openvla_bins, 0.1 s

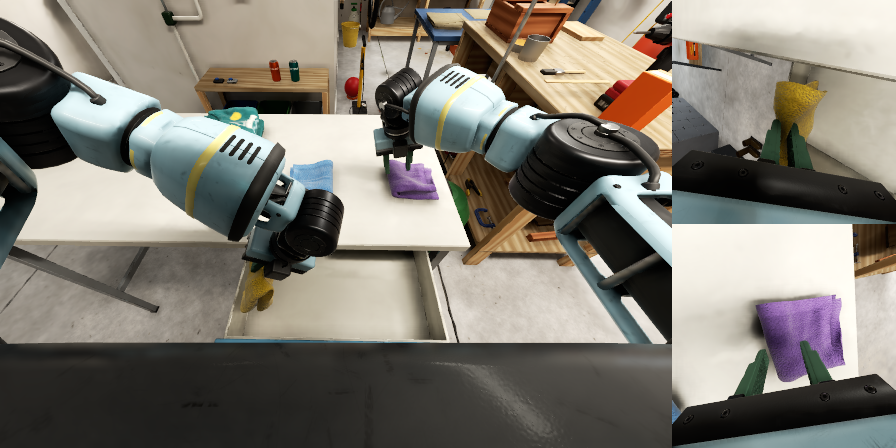R 172 -159 624, 22 49 84, 97 -12 -19, 45. L -150 87 448, -59 42 69, 81 33 49, 10. Base. Head 0 55. Camera 1302, 0 -57 -82

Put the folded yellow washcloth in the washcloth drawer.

128 128 128 128 128 128 104 126 131 134 128 125 130 14 128 128 128 128 128
